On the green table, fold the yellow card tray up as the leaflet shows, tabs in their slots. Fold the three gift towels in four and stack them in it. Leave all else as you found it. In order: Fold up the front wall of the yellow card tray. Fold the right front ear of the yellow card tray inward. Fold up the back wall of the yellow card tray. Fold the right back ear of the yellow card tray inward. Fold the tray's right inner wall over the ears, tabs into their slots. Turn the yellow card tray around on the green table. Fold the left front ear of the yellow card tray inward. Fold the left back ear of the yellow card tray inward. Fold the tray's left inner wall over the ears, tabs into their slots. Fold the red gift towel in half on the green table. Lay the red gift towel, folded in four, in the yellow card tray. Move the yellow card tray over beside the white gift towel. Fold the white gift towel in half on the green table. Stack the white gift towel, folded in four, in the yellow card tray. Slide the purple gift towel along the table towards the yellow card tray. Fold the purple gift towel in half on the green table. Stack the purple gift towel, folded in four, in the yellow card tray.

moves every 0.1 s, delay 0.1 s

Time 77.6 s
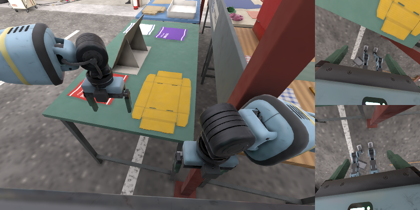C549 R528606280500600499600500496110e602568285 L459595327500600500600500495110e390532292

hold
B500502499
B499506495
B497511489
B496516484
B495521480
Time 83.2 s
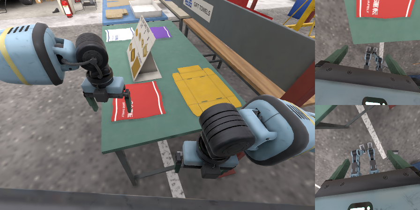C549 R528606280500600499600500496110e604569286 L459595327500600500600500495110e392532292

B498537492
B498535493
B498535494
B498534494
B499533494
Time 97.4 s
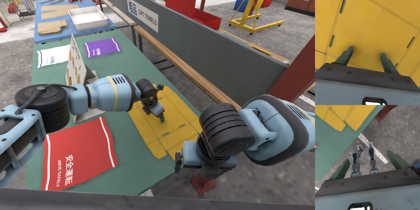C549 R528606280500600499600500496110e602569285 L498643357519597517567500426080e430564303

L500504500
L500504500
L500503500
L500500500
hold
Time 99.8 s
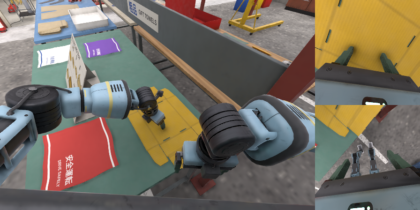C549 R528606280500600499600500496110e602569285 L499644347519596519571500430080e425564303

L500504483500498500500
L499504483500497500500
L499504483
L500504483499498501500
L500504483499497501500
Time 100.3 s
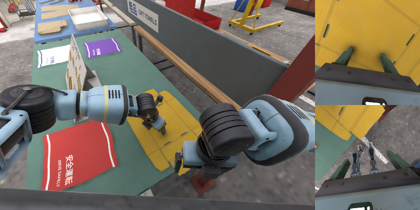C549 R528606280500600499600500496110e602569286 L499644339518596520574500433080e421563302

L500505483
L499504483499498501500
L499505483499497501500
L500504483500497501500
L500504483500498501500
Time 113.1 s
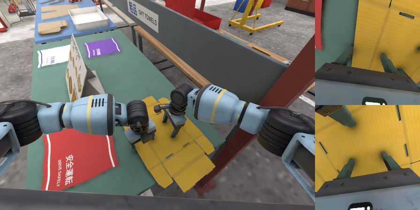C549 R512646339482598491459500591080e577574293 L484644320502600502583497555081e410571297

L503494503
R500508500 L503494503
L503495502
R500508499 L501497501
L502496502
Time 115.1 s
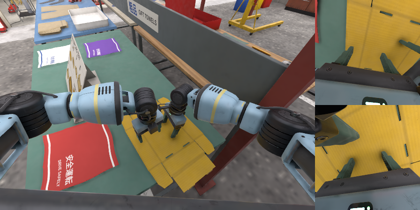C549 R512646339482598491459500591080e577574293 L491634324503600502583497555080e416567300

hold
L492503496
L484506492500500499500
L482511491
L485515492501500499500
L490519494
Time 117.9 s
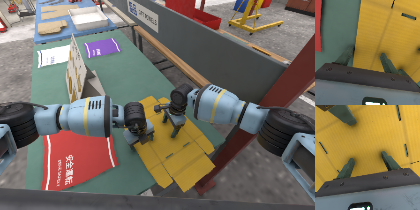C549 R512646339482598491459500591080e577574293 L483645319504600503583495555080e408572296

L499501500500500500496
hold
L501500501500500500497
hold
L500501501500500500497
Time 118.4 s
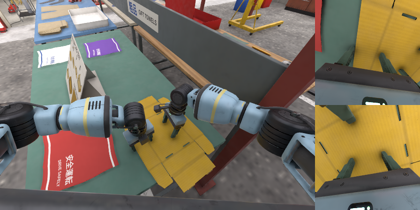C549 R512646339482598491459500591080e577574293 L483645319504600503583495555073e408572296

hold
L500501501500500500497
hold
L501500502500500499497
hold
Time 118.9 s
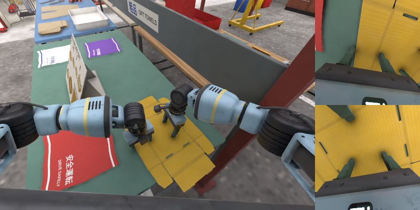C549 R512646339482598492459500591080e577574293 L482645319504600503583496555066e408572296

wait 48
L502501502
hold
hold
L502501502501500499500
L502498502503500495500
L502495502506500491500
L502492502508500488500
L502491502509500486500
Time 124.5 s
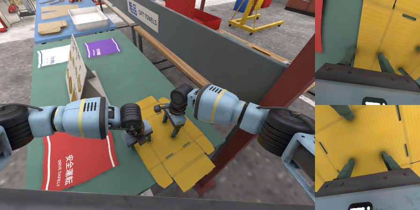C549 R512646339482598491459500591080e577574293 L482644319510599506583488555066e404572294

L502490502509500486500
L502488502509500486500
L503487502508500487500
L503489501507500489497
L501491501506500492496
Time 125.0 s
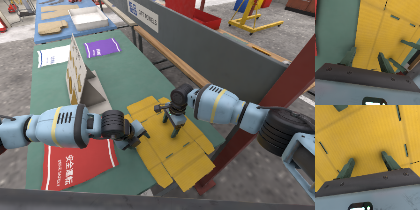C549 R512646339482598492459500591080e577574293 L482639319533592522576460551065e391573287

L500492501504500494500
L501495501502500496497
hold
L500500501500500500497
hold
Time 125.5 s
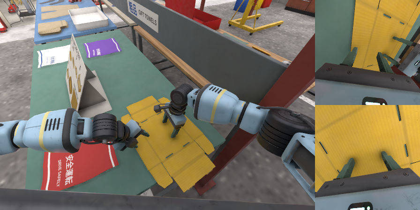C549 R512646339482598492459500591080e577574293 L483635319542586528572450548058e386573283

L500501501500500500497
hold
L500501500500500500497
L500500500
L500500501500500500497
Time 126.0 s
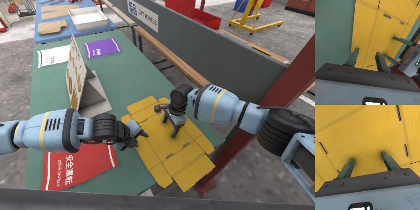C549 R512646339482598492459500591080e577574293 L483635319542586528572450548049e386573283

hold
L500500501500500500497
hold
L500501500500500500497
hold
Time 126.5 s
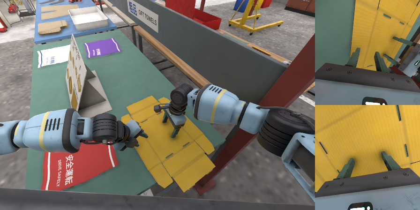C549 R512646339482598492459500591080e577574293 L483635319542586528572450548043e386573283

L500501501499500500497
L500500501
L500500501500500500497
hold
L499501500500500500497
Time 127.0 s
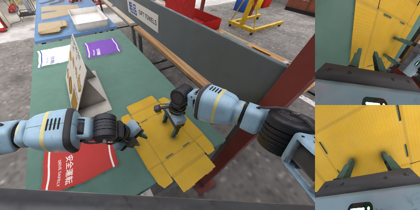C549 R512646339482598492459500591080e577574293 L483635320542587528572450548034e387573283

hold
L500500501500500500497
hold
L500500501500500500497
hold
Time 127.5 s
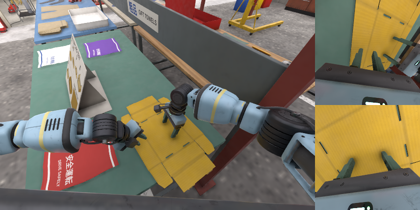C549 R512646339482598492459500591080e577574293 L483635319542587528572450548028e386573283

L500501501500500500497
hold
L500500500500501500497
L500500500
L500501501500500500497
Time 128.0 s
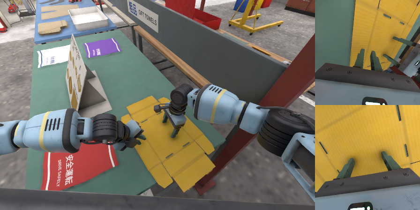C549 R512646339482598492459500591080e577574293 L483635319542587528572450548019e386573283

L500501501
L500500501499500500497
hold
L500500501500500500497
L500501500
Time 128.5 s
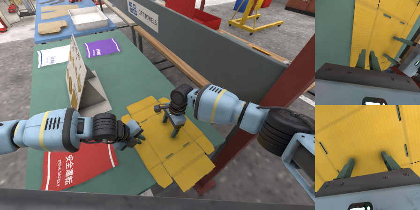C549 R512646339482598492459500591080e577574293 L483635320542587527572450548013e386573283

L500501500500500500497
L500501501500500500540
R499509499 L500500501500500500540
R499510499 L500500500500500500540
R499511499 L500501501500500500540
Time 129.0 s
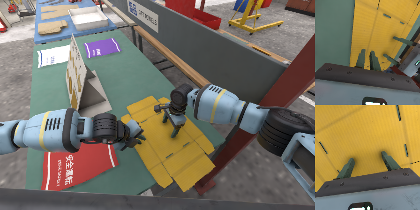C549 R512646339482598492459500591080e577574293 L483635320542587528572450548022e387573283

L499501501500500500540
R499511497 L500501501500500500540
R499511494 L500501501500500500540
R499511492 L500500501500500500531
R499511489500499501500
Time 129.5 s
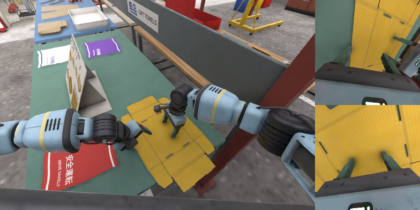C549 R512646339482598492459500591080e577574293 L483635319542587528572450548094e387573283

R499511488
R499511488
R499511489500499501500
R499511489
R499511489
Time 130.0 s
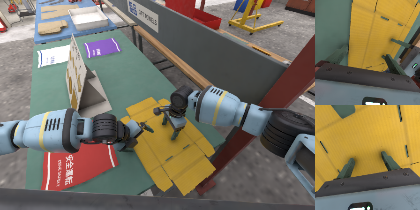C549 R512646336482598491458500591079e579574293 L483635319542587528572450548110e386573283

R500511488
R500511488500500501500
R499511489500499501500
R499511489
R500511488
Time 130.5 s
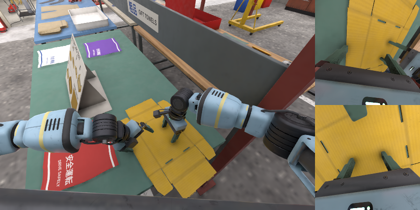C549 R511646333482598491456500590079e581575292 L483635319542587528572450548110e386573283

R500511489
hold
hold
hold
B499499501
B494495506
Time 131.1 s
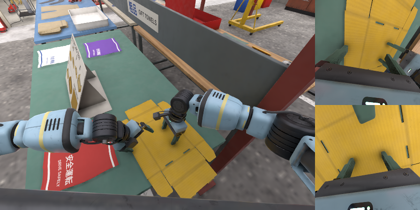C549 R511646330482598491456500590079e582575291 L483635319542587528572450548110e386573283

B486487516
B477479526
B470473532
R501511493500500501500 B467470535
B468470535
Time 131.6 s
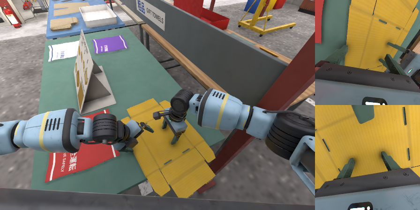C549 R511646330482598491456500590079e582575291 L483635319542587528572450548110e387573282

B472473531
B478480524
R500512496500500500500 B487488515
hold
hold
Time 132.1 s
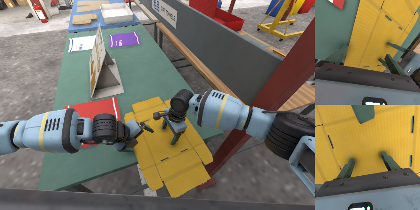C549 R511646331482598491456500590079e581575293 L482635320541586528572450548110e386573284

hold
hold
R499511499
hold
hold
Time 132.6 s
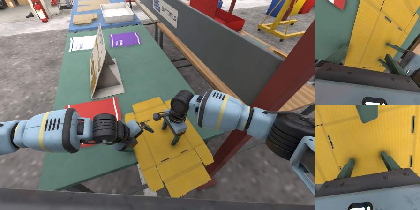C549 R511646330482598491456500590079e582575292 L483635320542586528572450548110e386573283

R500501501500500500500 L499500492500502499496
L498500482501504498500
L497500478501505497496
L497500477501505497500
L498500478501505497496
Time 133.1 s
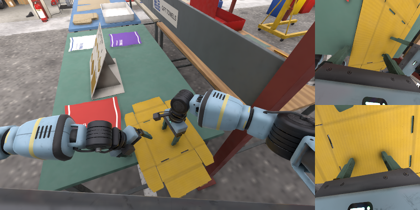C549 R512646330482598491456500590080e583575291 L482635312546585527573447543102e383573279

L498501478501505497500
L498501478501505497496
R500501500 L499501478501505497500
L499504479502504496496
L499508481502502496500
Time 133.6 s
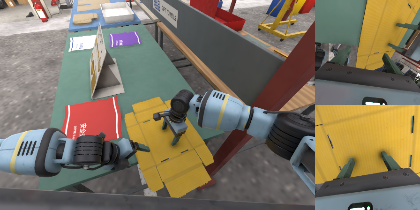C549 R512646330482598491456501590080e583575291 L481635300553581524573441534090e377574273

L500513485501501497496
L501517490501501497500
L503519498501500497496
L504519502e505509500
L504512503500500499496e505504502
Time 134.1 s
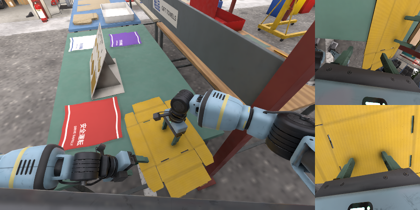C549 R512646330482598491456501590080e583575291 L482643295558577526570436531082e376580267

Le502501501
L500501500500500500496
hold
L500500500500500500496
hold
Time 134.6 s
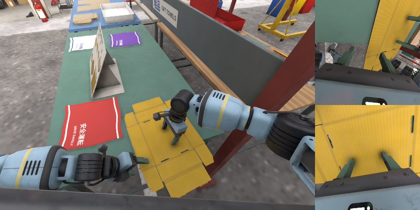C549 R512646330482598491456501590080e582575291 L482645295559577526570436531070e377581267

L503500502500500500496
L506500503
L508500503500500500496
L508500503
L508501504500500500496
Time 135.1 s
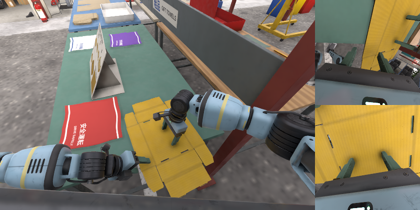C549 R512646330482598491456501590080e582575291 L485645296559577526570436531062e379582269

L507501504
L507499503500500500496
L506497502
L504495501500500500496
L502493501
